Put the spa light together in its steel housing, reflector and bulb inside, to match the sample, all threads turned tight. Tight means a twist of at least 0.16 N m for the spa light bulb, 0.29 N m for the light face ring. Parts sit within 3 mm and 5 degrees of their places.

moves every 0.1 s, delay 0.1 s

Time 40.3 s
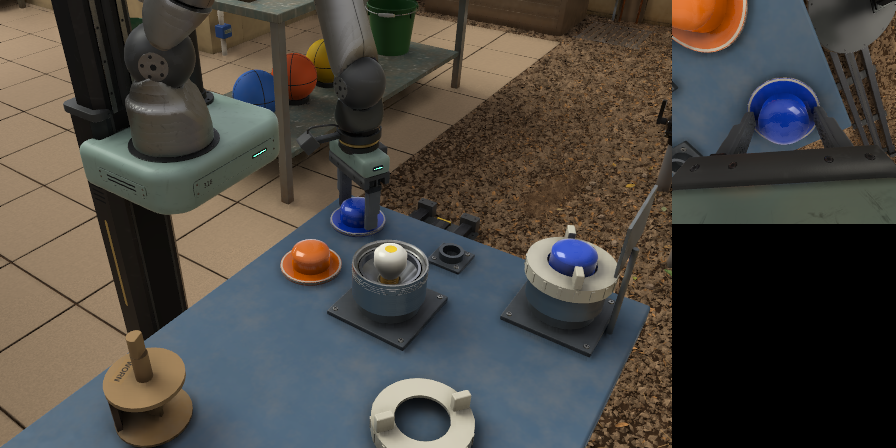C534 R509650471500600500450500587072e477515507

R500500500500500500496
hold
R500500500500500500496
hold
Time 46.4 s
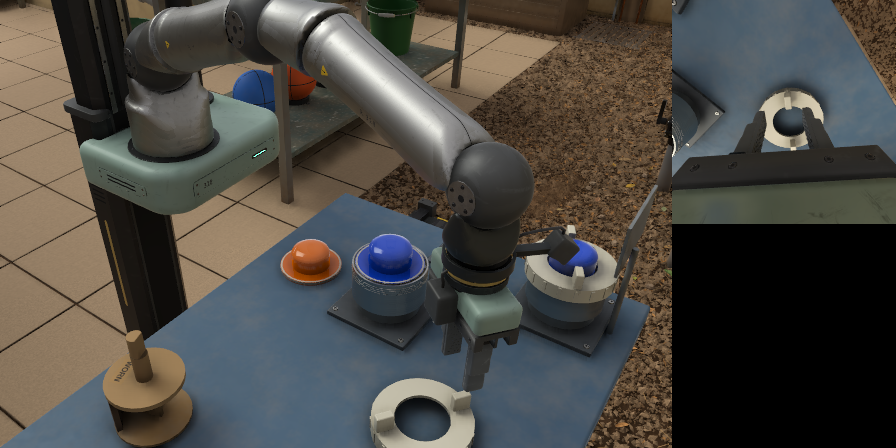C534 R535634370500600500530500404044e480561440

hold
R500500500500500500496
hold
R500499500500500499496
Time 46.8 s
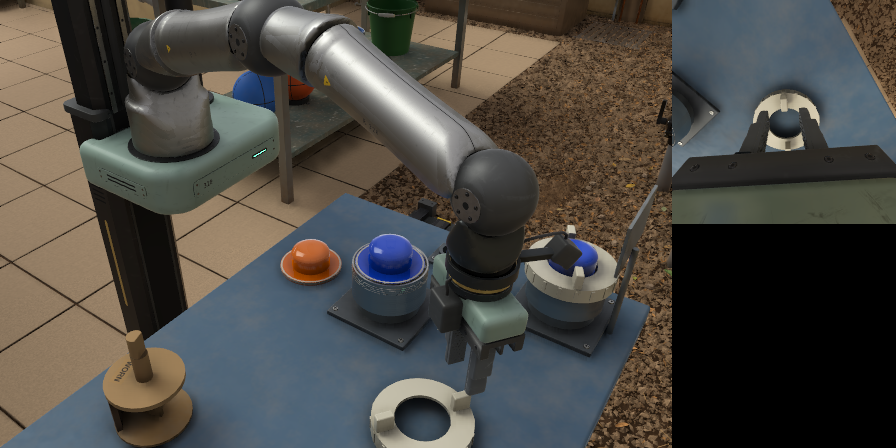C534 R535635369500600500532500405036e481563440

R500500500
R500501500
R501508500
R501516500500501500500
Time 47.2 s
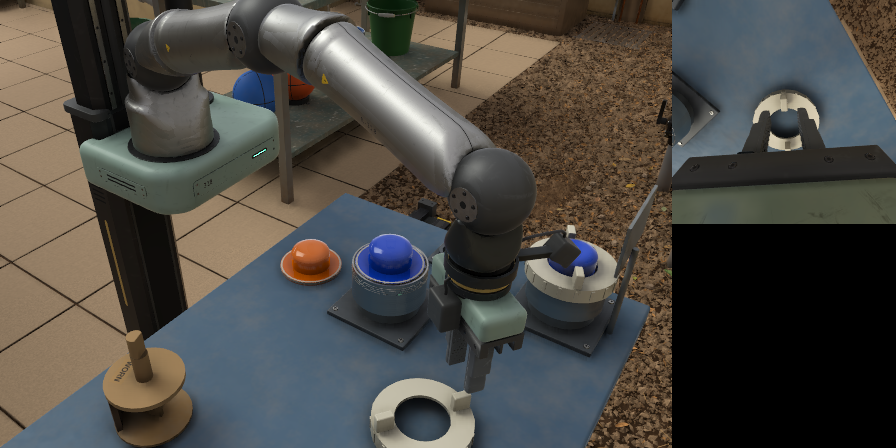C534 R535635369500600500532500405032e480563440

R500523500
R500524500500500500497
R500519500
R500513500
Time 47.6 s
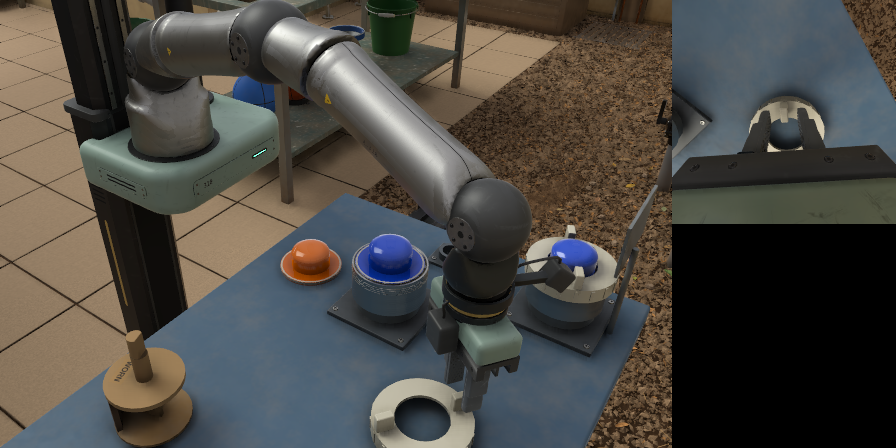C534 R535644369500600500531500405029e481566439

R500507500
hold
hold
R500499500500500500494
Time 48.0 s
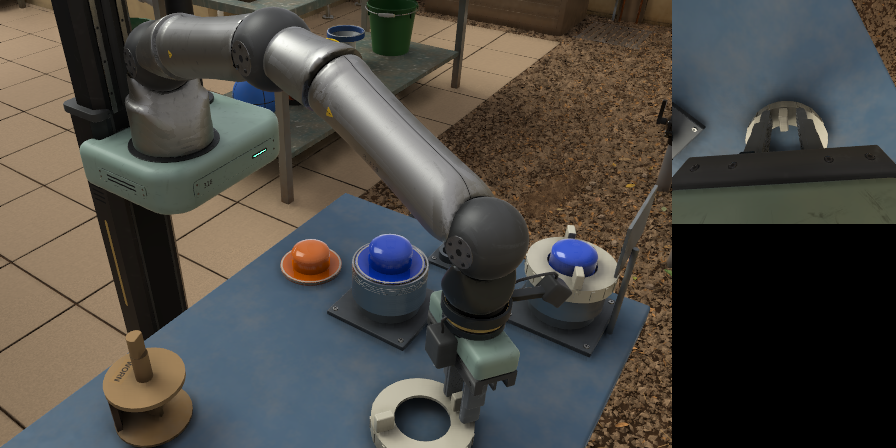C534 R536647369500600500531500405029e481568438

hold
R500500500500500500494
hold
R500500500500500500494
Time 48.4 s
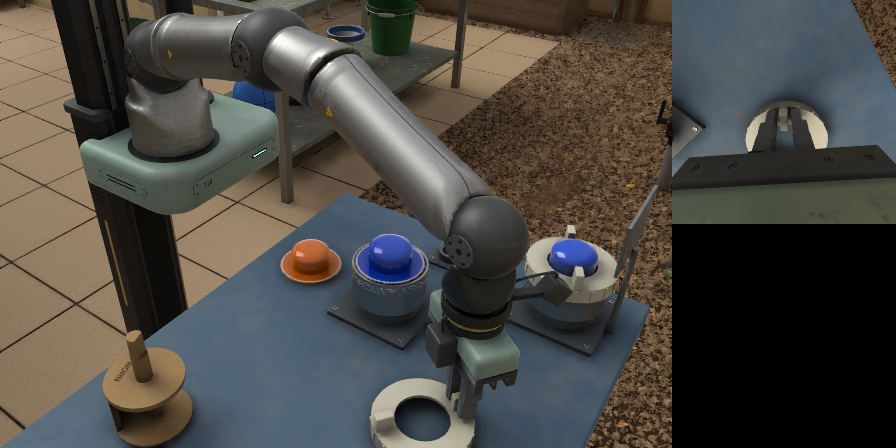C534 R536647369500600500531500405017e481568438

hold
R500500500500500500496
hold
hold
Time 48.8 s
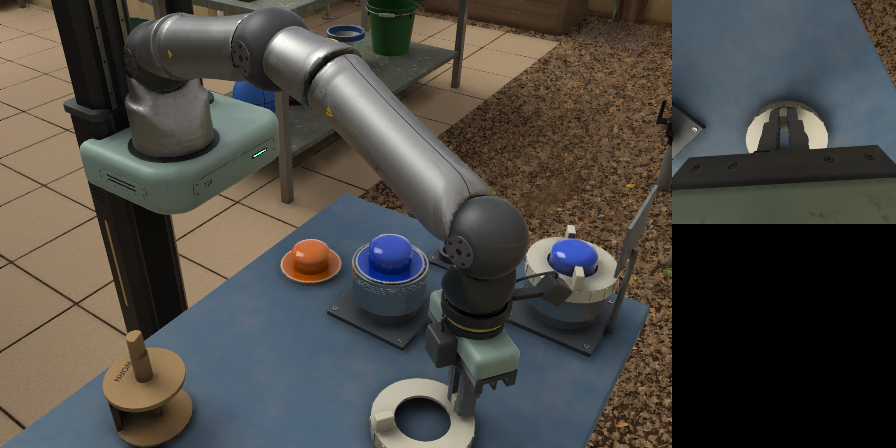C534 R536647369500600500531500405009e481568438

hold
R500488500500500500497
R500474501
R499458505499496500500
R497449511500490500500
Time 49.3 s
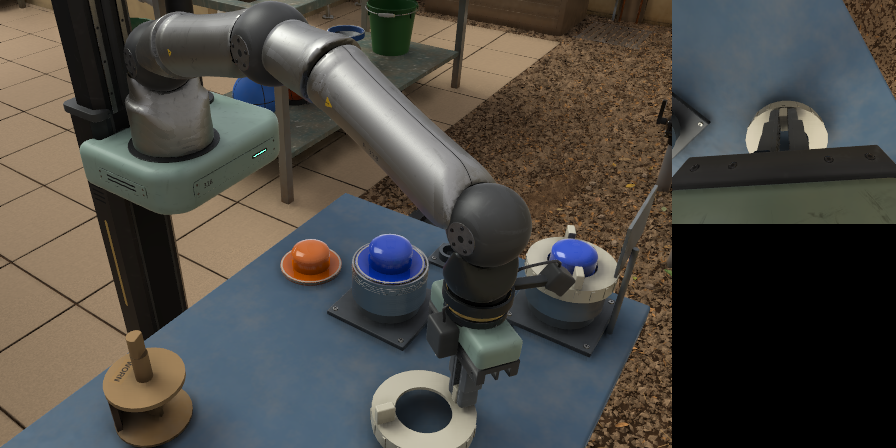C534 R535640369500600500532500405009e480562440

R493451527500477500500e490449522
R489462542500464501500
R484474554500454501500
R479485557500448500500
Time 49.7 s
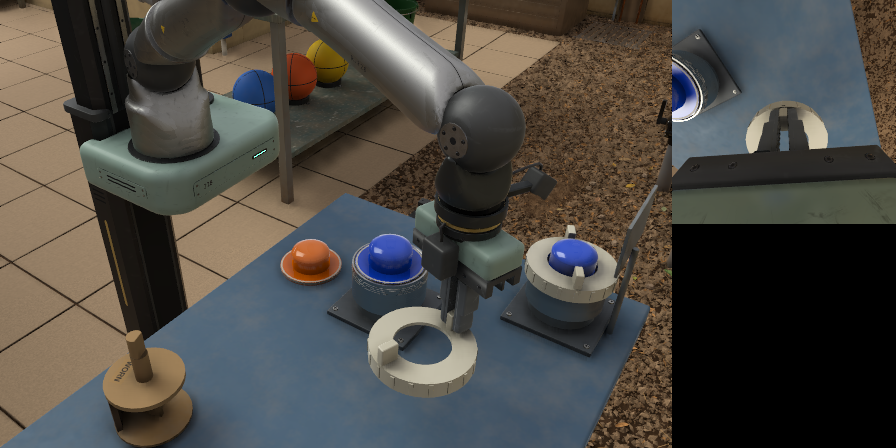C534 R533622380500600500561500421009e476544448

R475489556500445500500
R473490553500445501500
R473491548501444501500
R473491543501444501500
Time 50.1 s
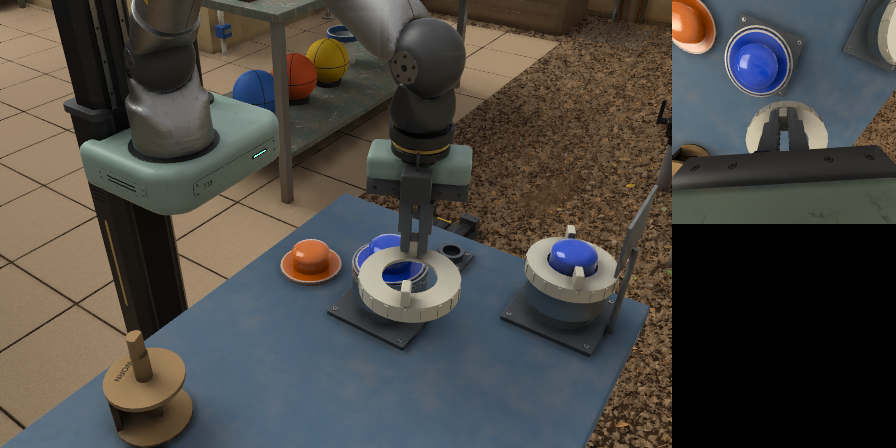C534 R522616405501600499600499492009e461521462

R475493537501447501500
R479497530501452501500
R486505519501467500500e481494500
R493511510500481500500e482502486
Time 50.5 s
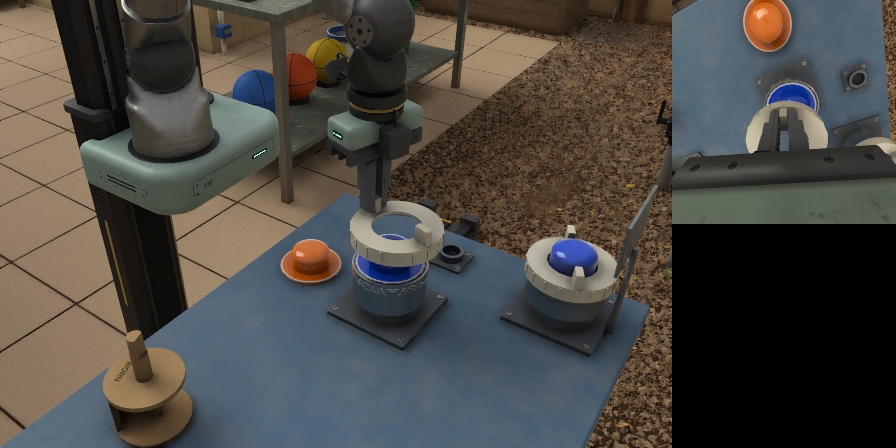C534 R511613422500600500575500567009e448512471

R497508503500492500500e489504487
R500502501
hold
hold
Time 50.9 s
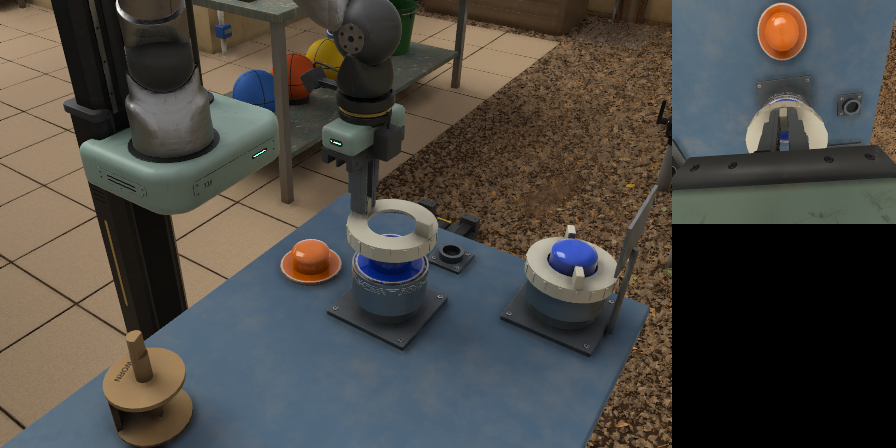C534 R509616424500600500562500579009e443512467

R500507500e499504493
R500515500e498507486
R500521500e498510483
R500522501e499511482
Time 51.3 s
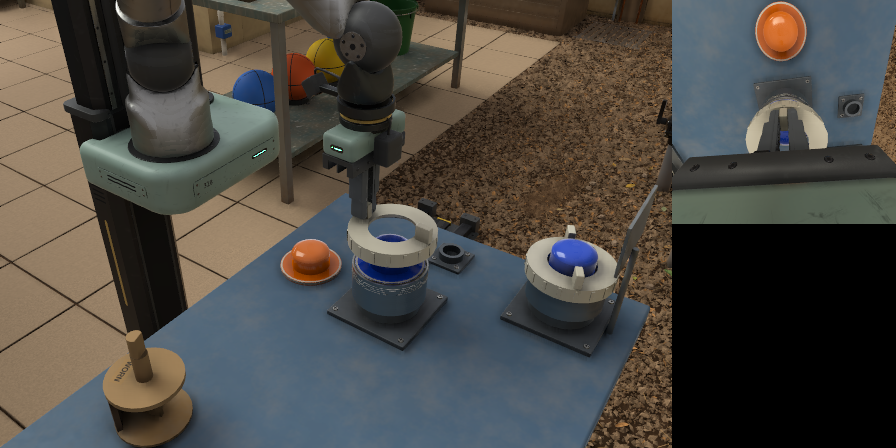C534 R509619424500600500562500578009e443514464

R500517500
R500512500
R500509500
R500507499
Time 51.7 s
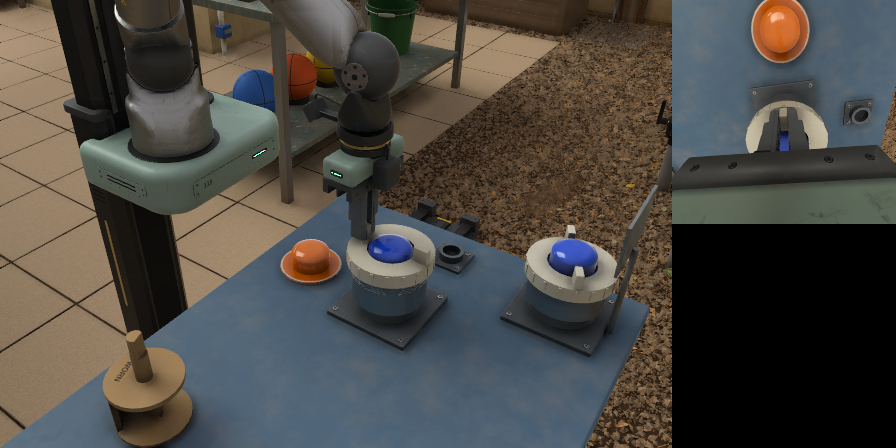C534 R509627425500600500562500578009e443517458

R500504500
hold
hold
R503501503500509500500
R506501506500520500500
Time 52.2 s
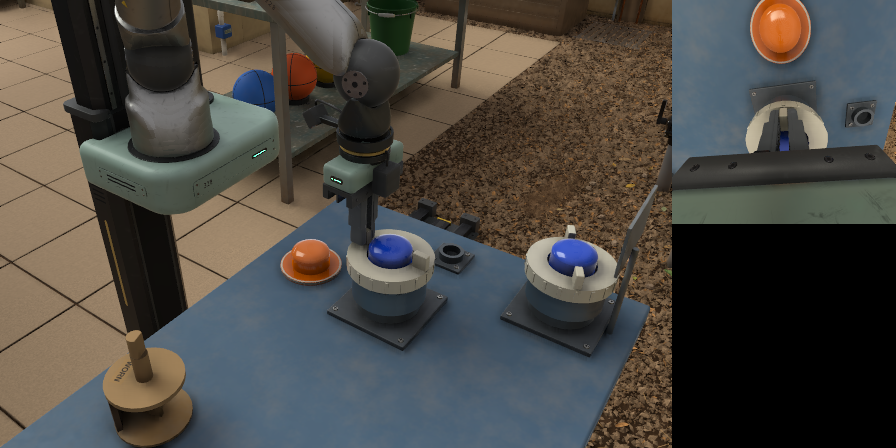C534 R509629424500600500562500578009e443518458

R511501508500532500500
R516501509500543500500
R520501507500550500500
R522501504500552500500
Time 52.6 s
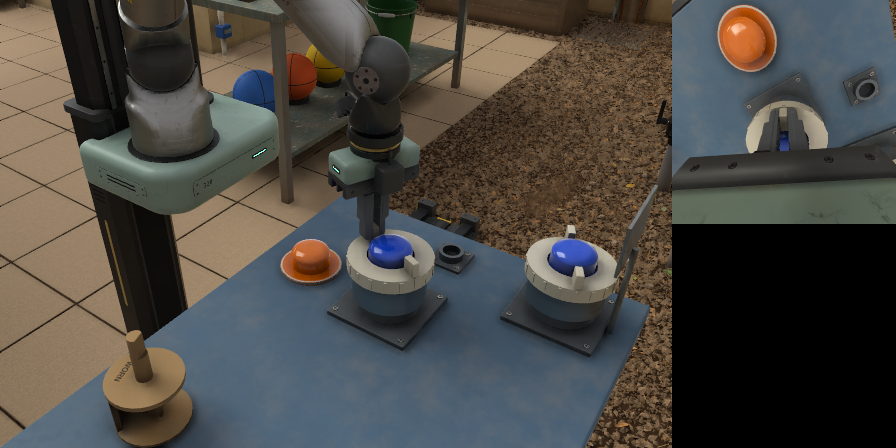C534 R513629428500600500591500542009e449517461

R522501499500553500500
R522501495500553499500
R520501490500553499500
R518501487500553500500
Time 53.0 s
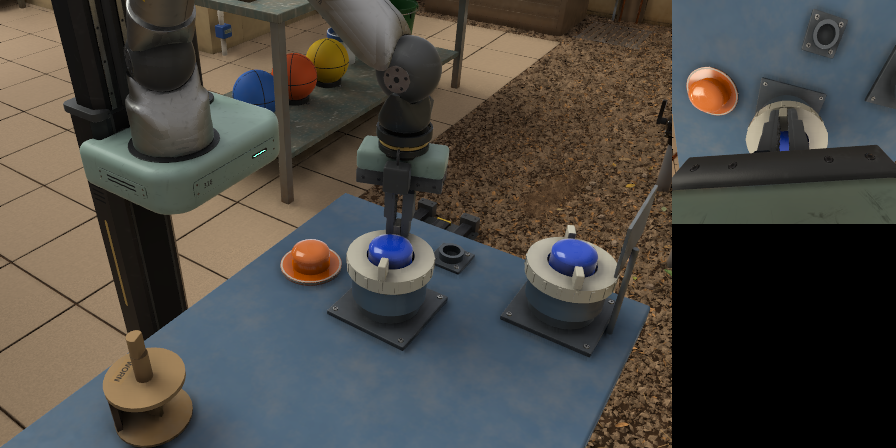C534 R523629428500600500593500463009e458518464

R515501483500553500500
R511501481500553500500
R507501479500553500500
R503501478500553500500
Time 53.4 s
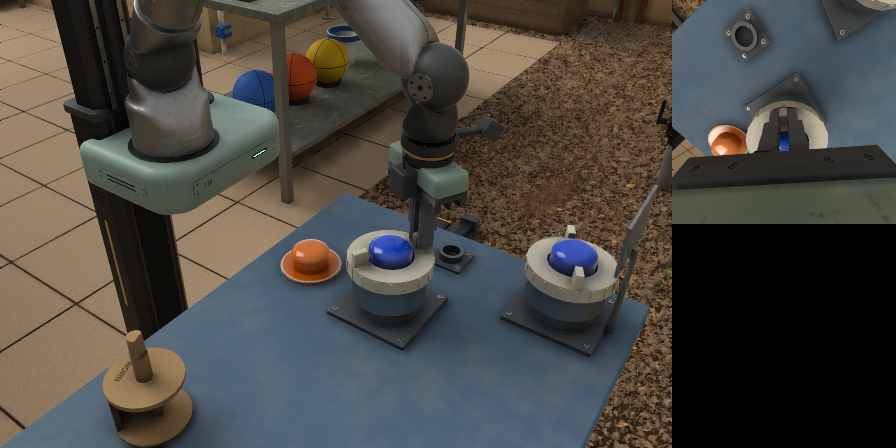C534 R529629421500600501536501407009e467522465

R498501478499553500500
R494501479499553500500
R489501481500553500500
R486501484500552500500
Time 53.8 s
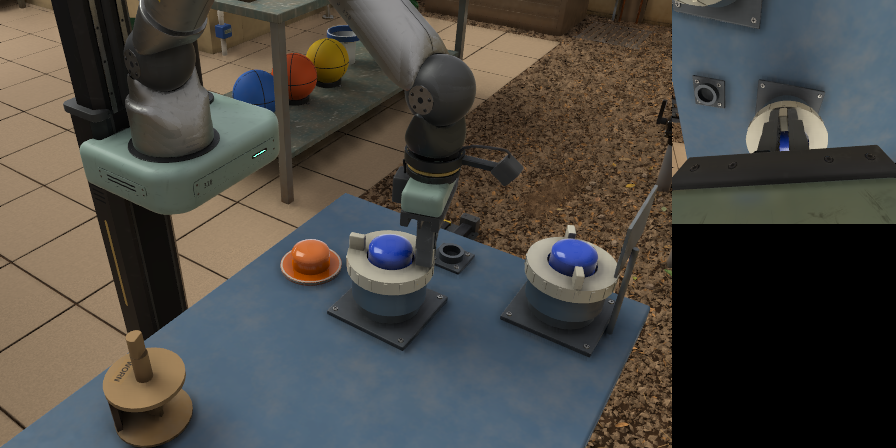C534 R528629411500600500447500415009e473525466

R483501487500553500500
R480501491500553500500
R479501495500552501500
R479501499500552501500
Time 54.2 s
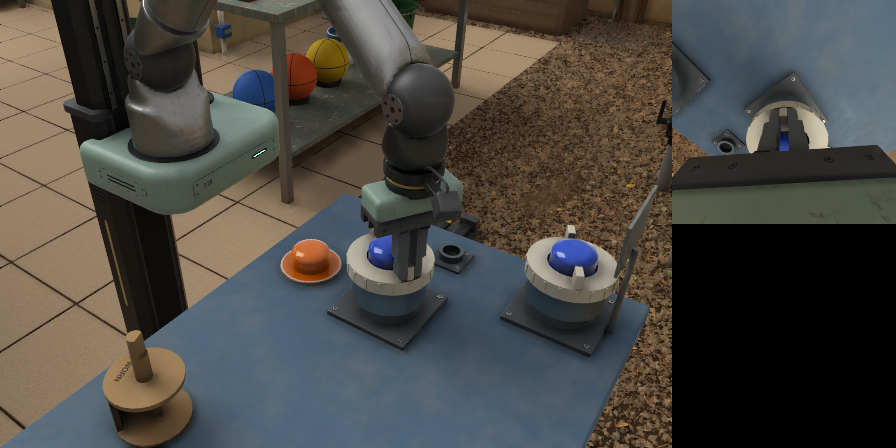C534 R522629406501600500404501472009e474525468

R480500503500548500500
R483500506500543500500
R488500506500532501500
R493500505500521501519
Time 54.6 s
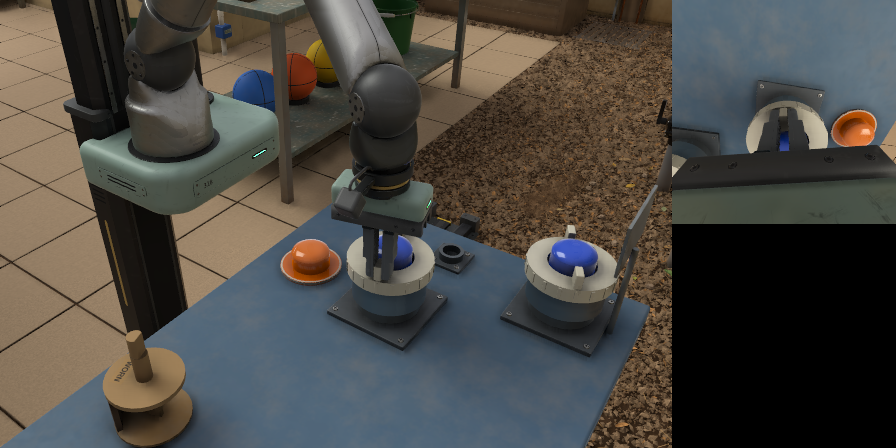C534 R512629407500600500413501550009e475522474

R496500503500510500500
hold
R500500499
R501498499
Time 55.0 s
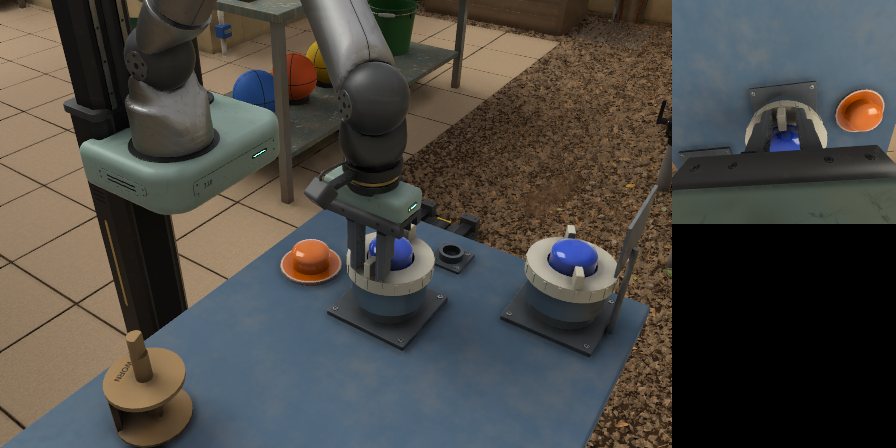C534 R511630408500600500421500561028e474521475

R501489499
R502481499500495500500
R508483497501478500500
R515490493501460500500
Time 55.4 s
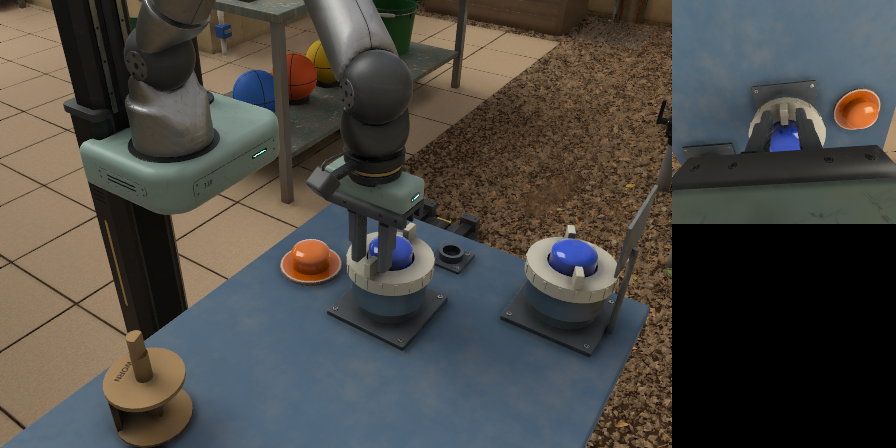C534 R511625408500600500419500558028e473520476

R519496494500451500500
R520499498500448500500
R521500502500447500500
R520500506500447500500
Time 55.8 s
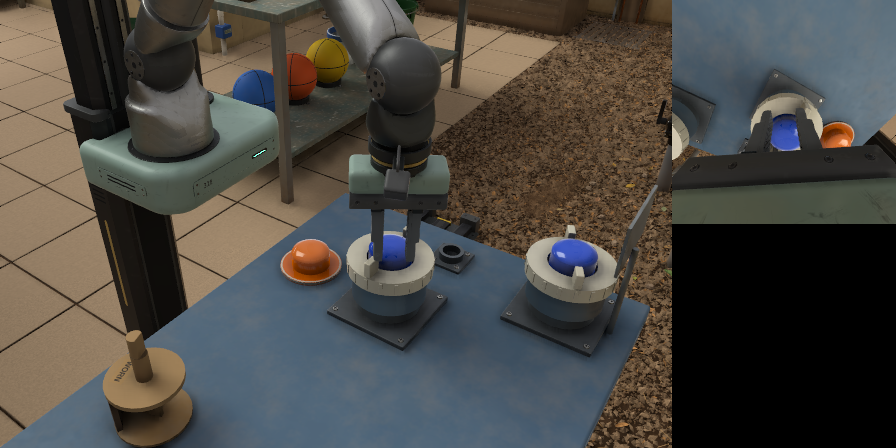C534 R519622406500600500400500492028e472522471

R518500511500447500500
R516500514500447500500
R512500517500447499500
R508500519500446499500
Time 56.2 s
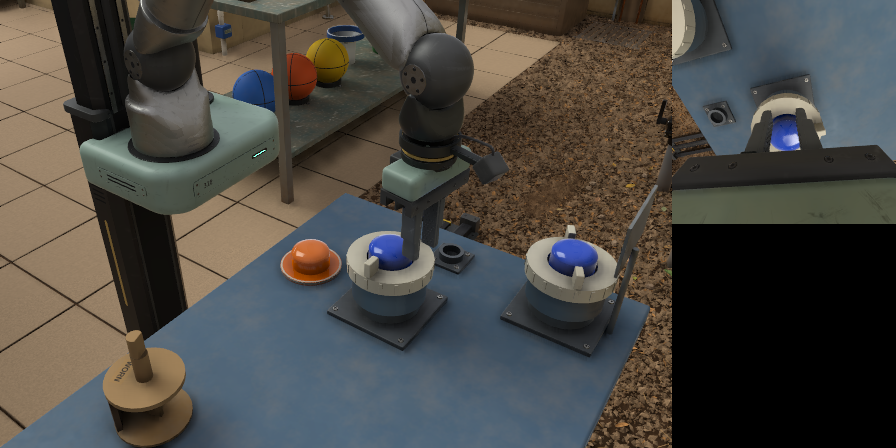C534 R528622411500600500446500416028e470523468

R504500520500447500500
R501500521500447500500
R496499520500447500500
R493501518500448500500
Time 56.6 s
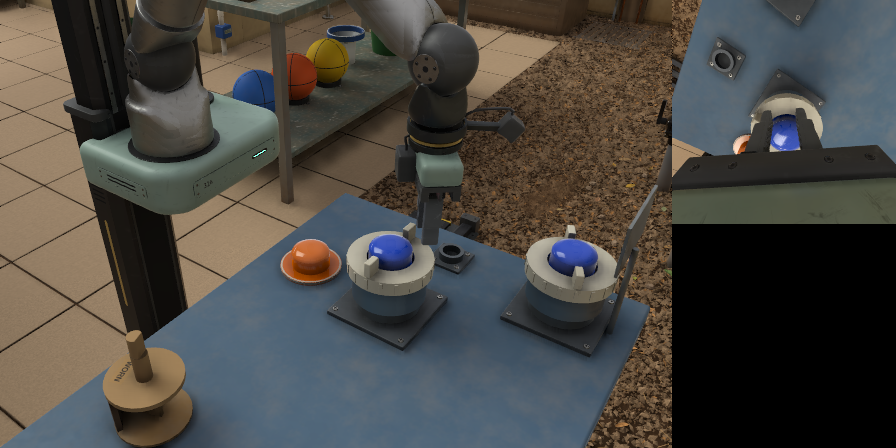C534 R530622419500600500516500401028e467520468

R491506515500454500500
R491512512500463500500
R494516506500479500500
R498517502
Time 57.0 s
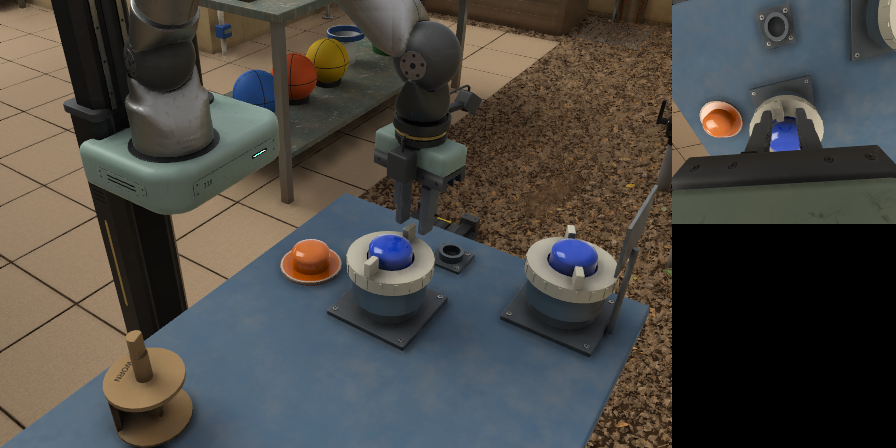C534 R526625426500600500576500435028e462518467

R500511500500499500500
hold
R500500500
hold
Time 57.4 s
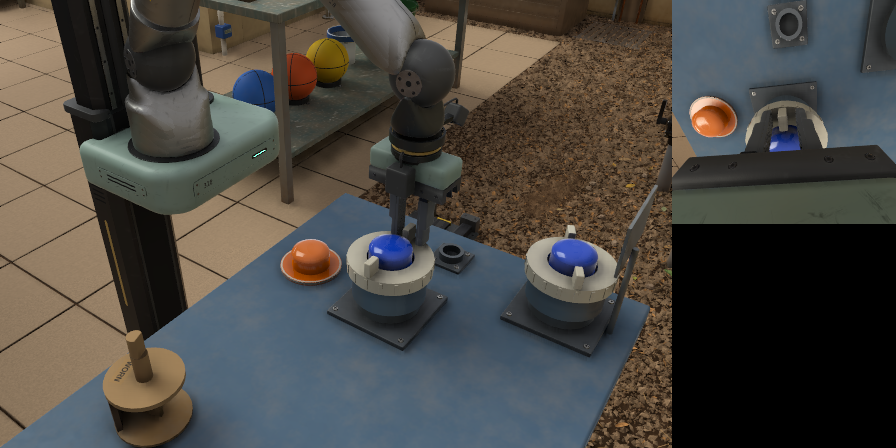C534 R525630426500600500580500439028e462519466

R500500500500500500497
R500500500500500500496
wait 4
R500500500500500500497
hold
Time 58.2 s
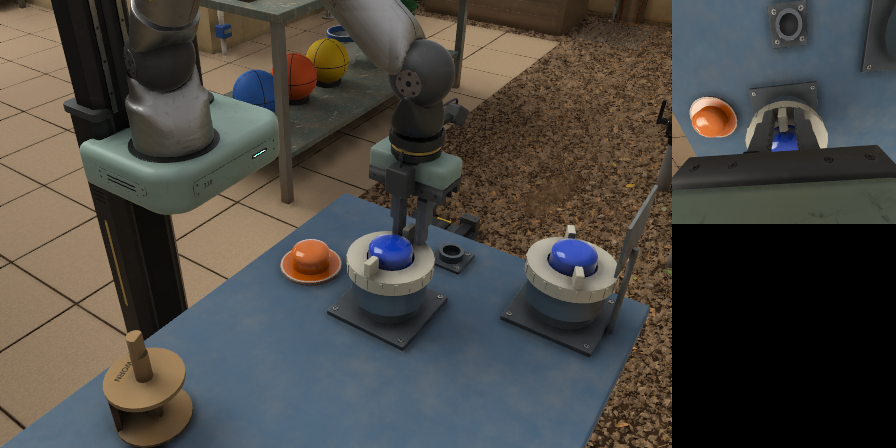C534 R525630426500600500580500439021e462519466

R500500500500500500497
hold
R500500500500500500497
hold
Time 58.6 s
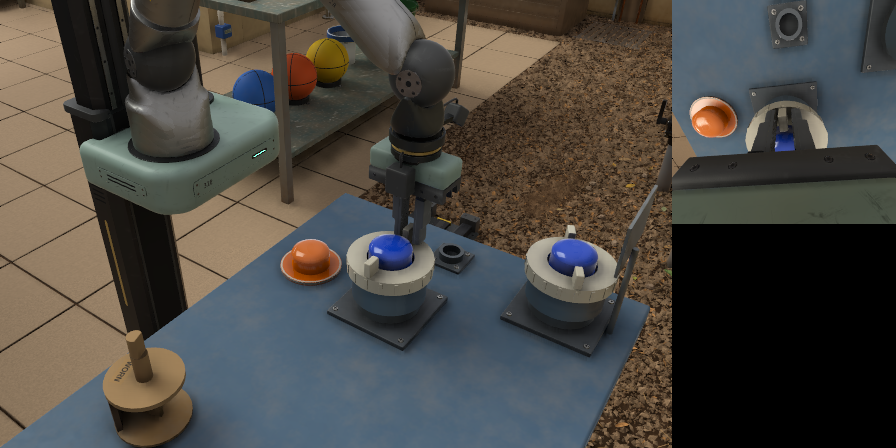C534 R525630426500600500580500439015e462519466

R500500500500500500497
hold
R500500500500500500497
hold
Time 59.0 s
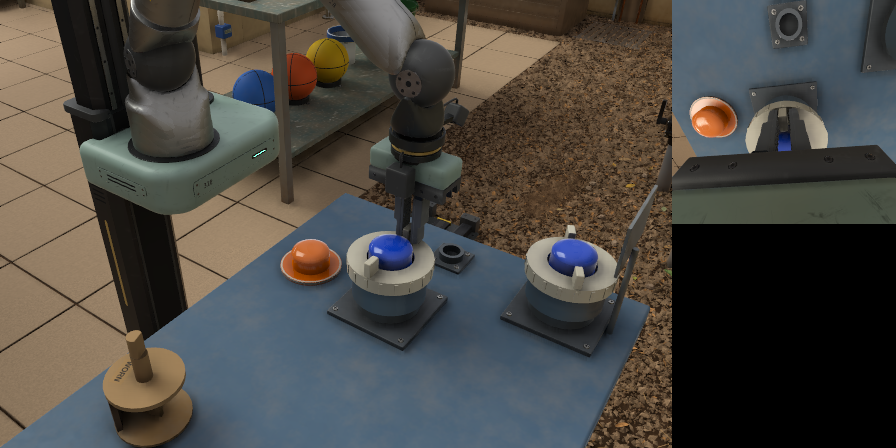C534 R525630426500600500580500439010e462519466

R501500499500502500500
R503500497500510500500
R506500494500520500500
R508500489500532500500
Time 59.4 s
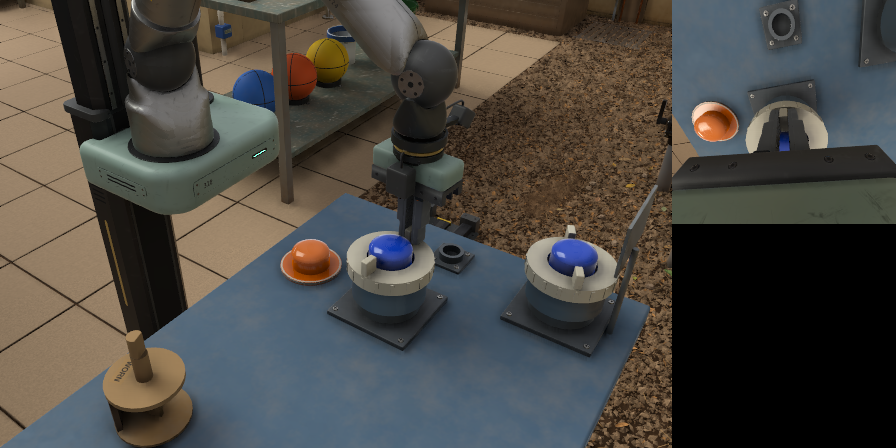C534 R527630425500600500569500427010e464520466

R509500485500542500500
R507500482500548500500
R504500479500552500500
R499500479500553500500
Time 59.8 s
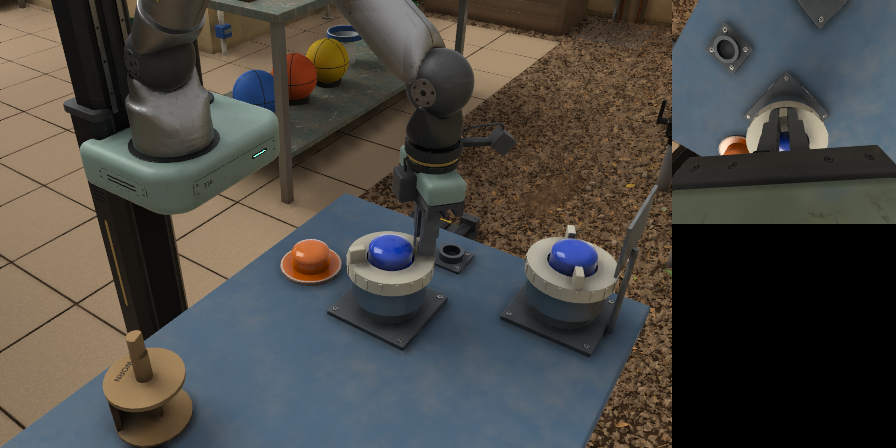C534 R530630417500600501503501400010e470524466

R495500479499552500500
R491501481499553500500
R487501483500553500500
R484501486500552500500
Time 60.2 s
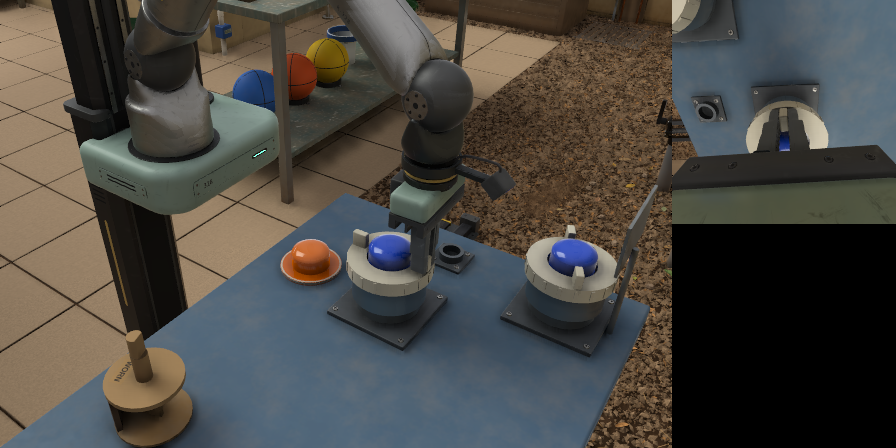C534 R527630410500600500436500423010e473525467

R482501489500552501500
R480501494500552501500
R479501498500553500500
R479501503500553500500
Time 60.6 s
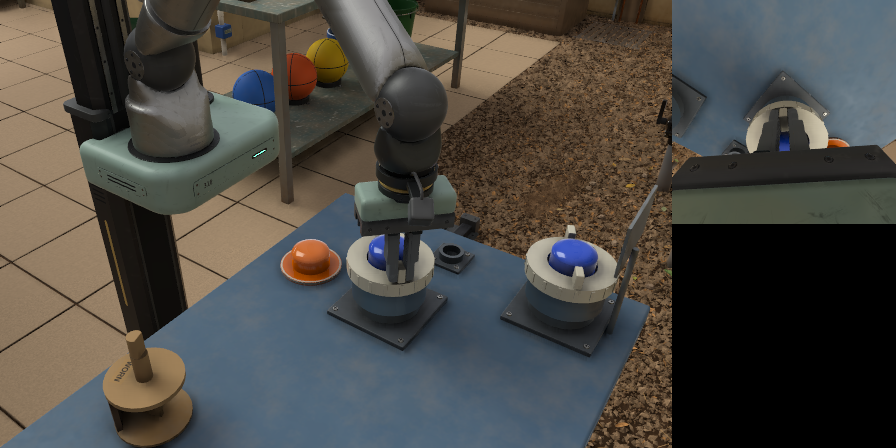C534 R518630405500600501400500504010e475525470

R480501506500552501500
R482501511500552501500
R484501514500553501500
R488501517500553500500
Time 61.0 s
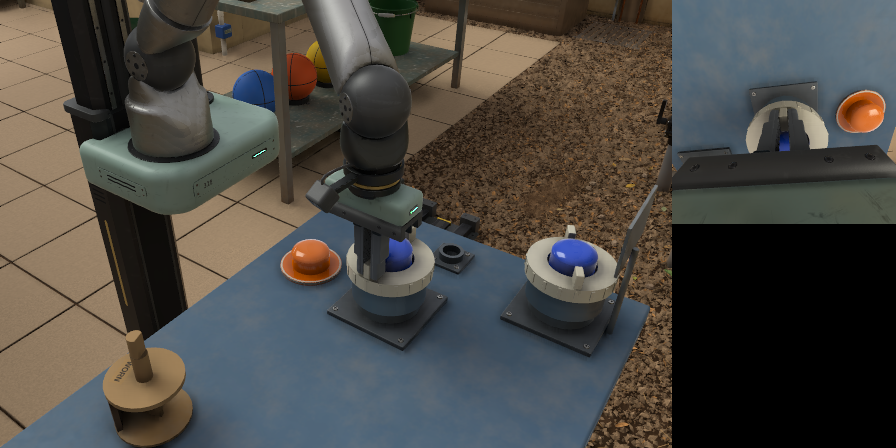C534 R510630408500600500427500568010e476522475

R491500519500553500500
R496500521501553501500
R499500521501552501500
R504500520500551500500
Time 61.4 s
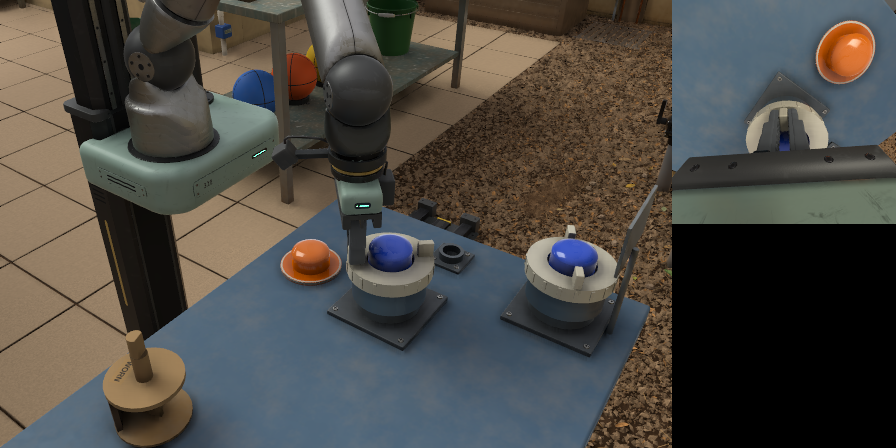C534 R507630418500600500510500599010e479520487

R507500519500548500500e514504524
R508500515500540500500
R508500511501532500500
R507500507501524500500
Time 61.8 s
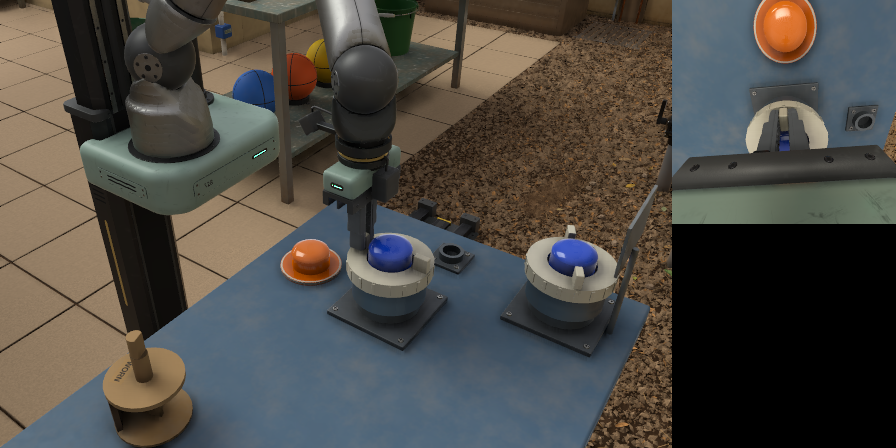C534 R510630425500600500567500574010e484522496

R506500505500517500500
R505500504500509500500
R504500504501503500500
hold
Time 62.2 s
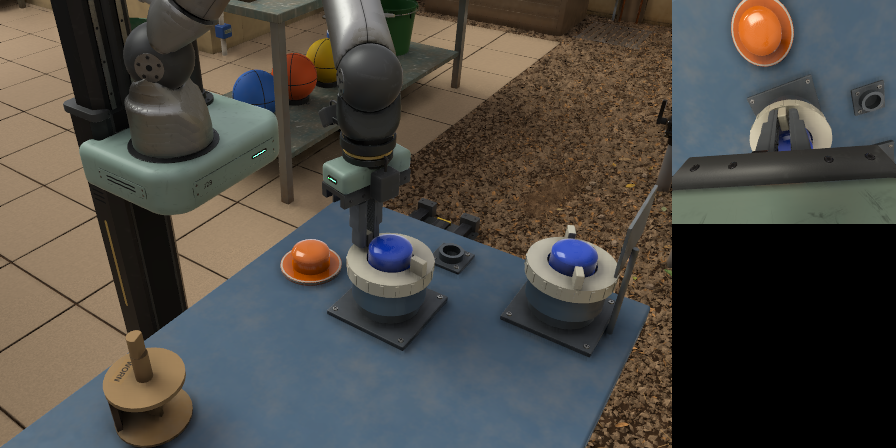C534 R510630425500600499579501562012e486523498

hold
R504500504501500500522
hold
hold
hold
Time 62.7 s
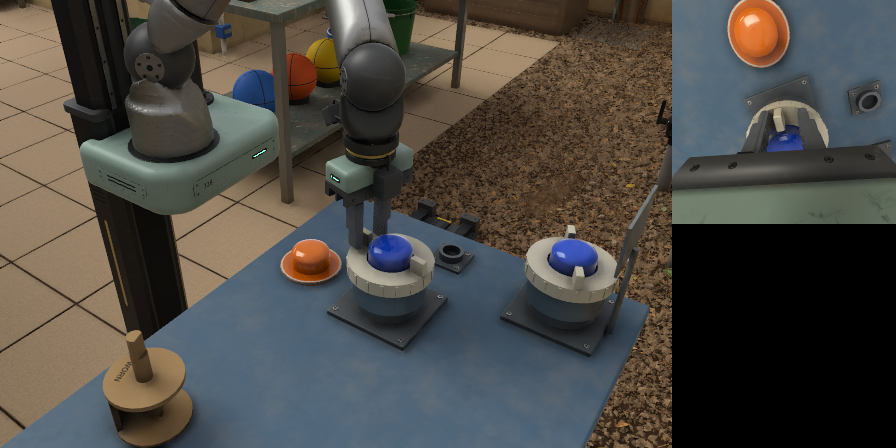C534 R511630426500600500579500562034e486523498

R500494500
R500484500
R496472503500497500500
R491460508500493500500
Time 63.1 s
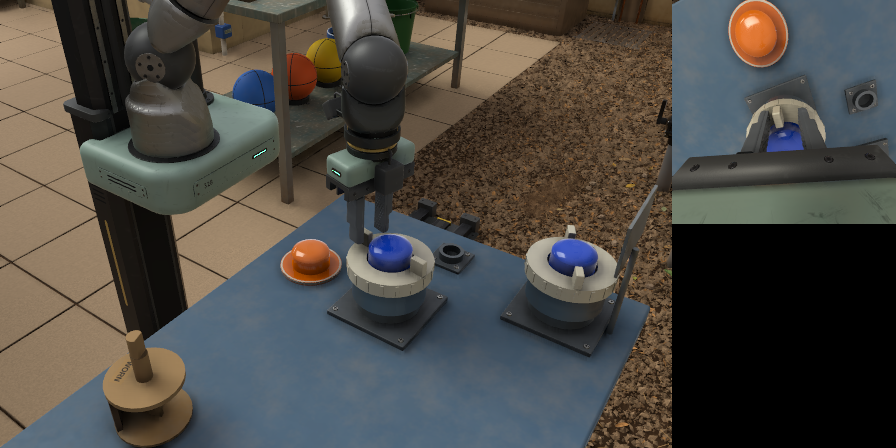C534 R511627426500600500579500562034e485521499

R485456515500488500500
R479460521500484500500
R480469520500484500540
R485479514500488500540
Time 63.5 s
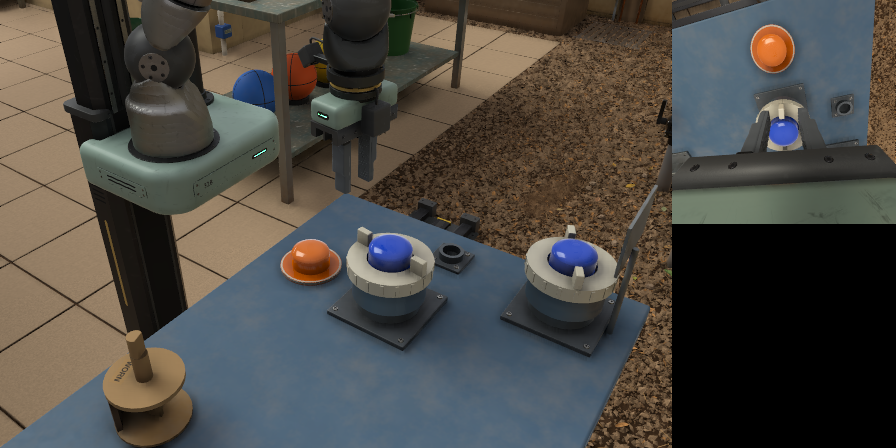C534 R504607434500600500565500576034e464508506

R492488508501493500540
R497495504501497501513
hold
R500501500500500500500
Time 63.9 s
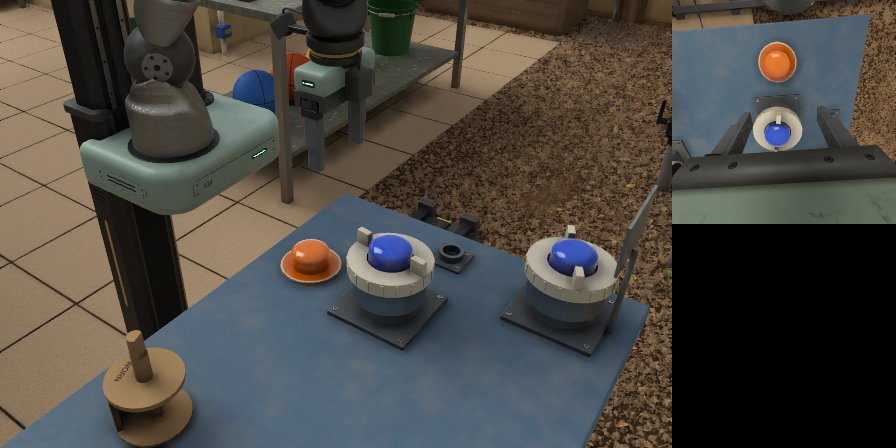C534 R500603437500600500557500582080e459506507

hold
hold
hold
hold
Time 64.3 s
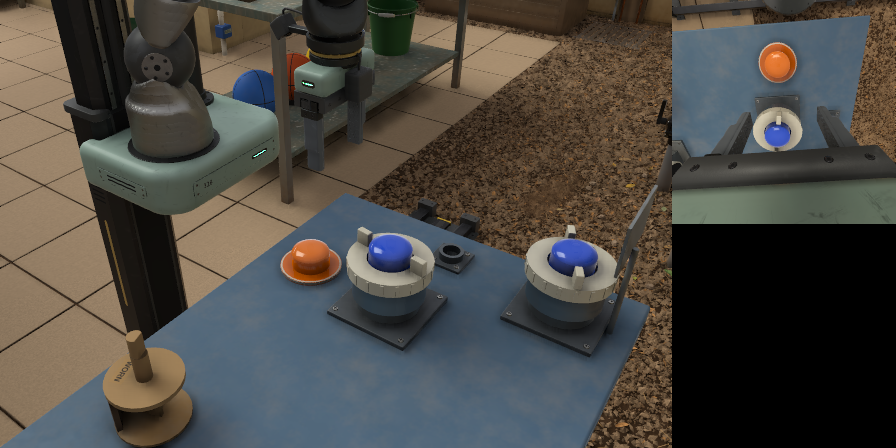C534 R500603437500600500557500582080e458506507

hold
hold
hold
hold
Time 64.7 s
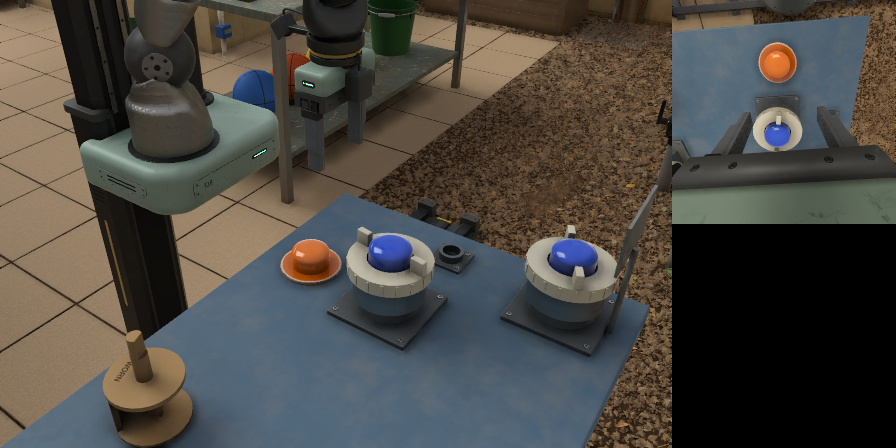C534 R500603437500600500557500582080e459506507

hold
hold
hold
hold
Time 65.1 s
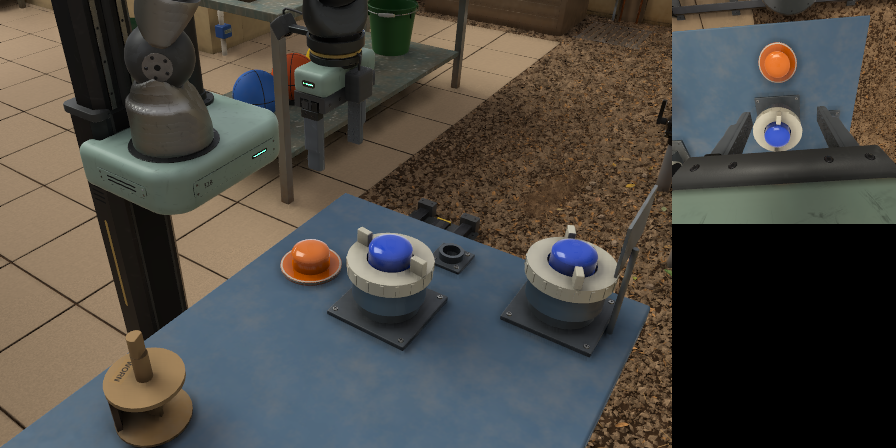C534 R500603437500600500557500582080e459506507

done
